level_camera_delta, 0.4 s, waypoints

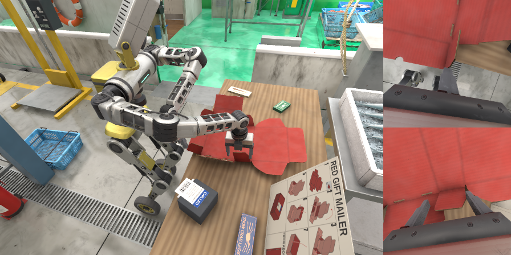R 170 746 582, 10 99 -3, 96 -10 -27, 87. L -78 753 652, 27 96 -8, -28 0 -96, 0. Base. Camera 811, -4 70 72, 100 6 0

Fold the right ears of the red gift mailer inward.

R460480510501501501498 L540480490488499458500 B499500500
